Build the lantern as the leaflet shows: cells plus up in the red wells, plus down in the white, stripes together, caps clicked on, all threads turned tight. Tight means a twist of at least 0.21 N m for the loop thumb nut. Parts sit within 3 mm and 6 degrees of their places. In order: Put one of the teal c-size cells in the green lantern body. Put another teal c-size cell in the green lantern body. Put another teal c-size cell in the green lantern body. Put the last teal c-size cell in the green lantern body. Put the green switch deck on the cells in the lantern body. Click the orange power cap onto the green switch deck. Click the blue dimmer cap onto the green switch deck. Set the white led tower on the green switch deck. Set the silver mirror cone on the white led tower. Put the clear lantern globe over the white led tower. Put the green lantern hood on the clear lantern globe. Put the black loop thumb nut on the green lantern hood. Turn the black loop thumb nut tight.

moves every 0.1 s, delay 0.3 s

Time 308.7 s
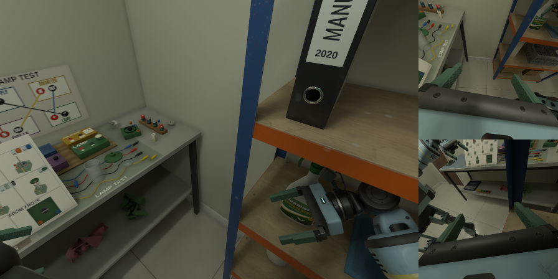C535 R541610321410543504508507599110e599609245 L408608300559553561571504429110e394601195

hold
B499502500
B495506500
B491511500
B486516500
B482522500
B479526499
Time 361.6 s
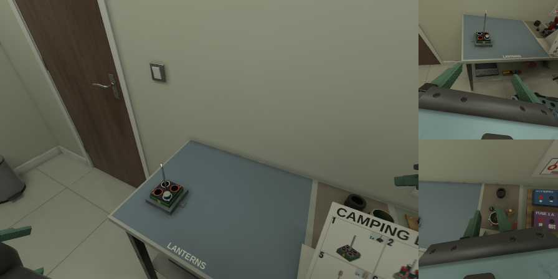C535 R610582324509577564599502484032e636564224 L408608300559553561571503429110e392601194

B509460490
B509460490
B509461490
B509461490
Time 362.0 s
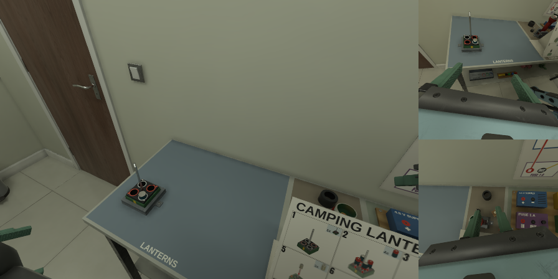C535 R610582324509577564599502484032e636564224 L408608300559553561571504429110e392601194

B509461490
B509462490
B508462490
B508463490
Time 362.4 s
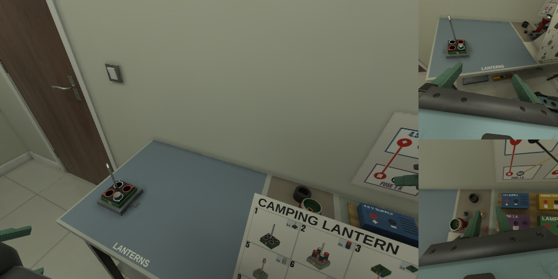C535 R610582324509577564599502484032e636564224 L408608300559553561571503429110e392601194

B508464491
B508466491
B508467492
B508468492
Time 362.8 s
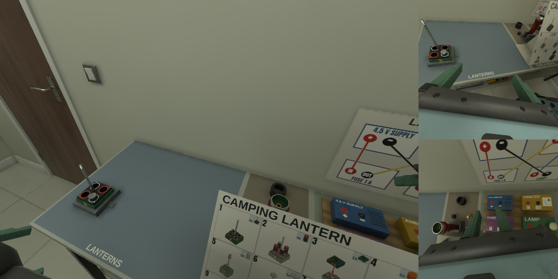C535 R610582325509577564599502484032e636564224 L408608300559553561571504429110e392601195

B507470492
B506471492
B506473493
B506475494
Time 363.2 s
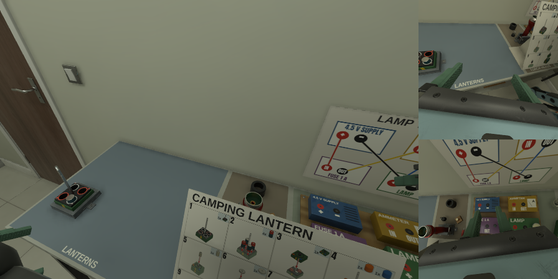C535 R610582324509577564599502484032e636564224 L408608300559553561571504429110e392600194

B505477494
B505479495
B505481495
B504483496
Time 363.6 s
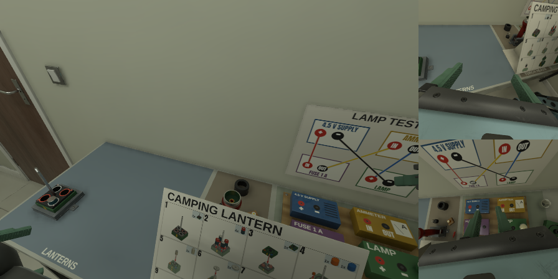C535 R610582324509577564599502484032e637564224 L408608300559553561571504429110e392601195

B503485496
B503487497
B503490497
B502492498
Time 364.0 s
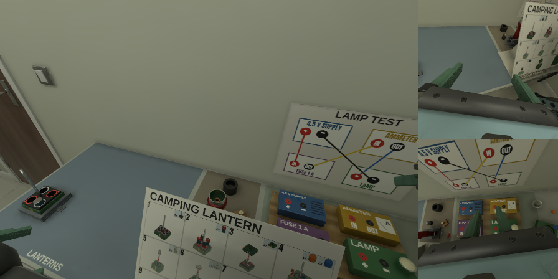C535 R610582324509577564599502484032e637564224 L408608300559553561571504429110e393600194

B501494499
hold
hold
hold
